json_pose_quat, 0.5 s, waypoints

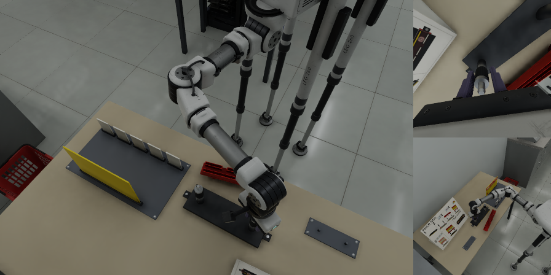R 655 400 80, 0 0 -100, -13 -99 0, 35. Base. Camera 882 501 869, -33 -43 -84, -76 64 -3
{"arm": {"position": [0.655, 0.400, 0.080], "rotation": [0.001, 0.998, -0.063, 0.002], "gripper": 0.035}, "base": [0.000, 0.000, 0.000]}

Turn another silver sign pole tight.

{"arm": {"position": [0.655, 0.400, 0.081], "rotation": [-0.001, 0.978, 0.210, 0.000], "gripper": 0.000}, "base": [-0.001, 0.000, 0.000]}
